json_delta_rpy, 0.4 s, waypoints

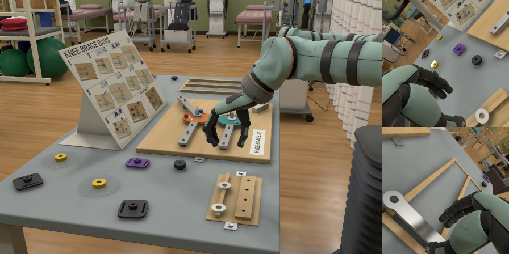R 530 -391 40, 0 0 -100, 100 0 0, 34, tips 13 16 105, 18 62 105, 4 62 106. L 562 396 121, 0 0 -100, -100 1 0, 38, tips 13 -14 105, 21 -64 105, 6 -65 106. Base. Camera 482 1092 432, 21 -90 -37, -98 -22 -1

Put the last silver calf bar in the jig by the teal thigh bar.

{"right": {"position": {"x": 0.0, "y": 0.5, "z": -19.8}, "rotation": {"roll": 0.2, "pitch": -0.3, "yaw": 0.0}, "thumb": {"thumb_x": 0.1, "thumb_y": -0.2, "thumb_z": 0.0}, "index": {"index_x": 0.0, "index_y": 0.5, "index_z": 0.0}}, "left": {"position": {"x": 0.0, "y": -0.2, "z": 0.1}, "grip": 0.48, "thumb": {"thumb_x": 0.1, "thumb_y": 0.5, "thumb_z": 0.0}, "index": {"index_x": 0.0, "index_y": -0.1, "index_z": 0.0}}, "base": {"forward": -0.1, "left": 0.1, "turn_left": 0.0}}
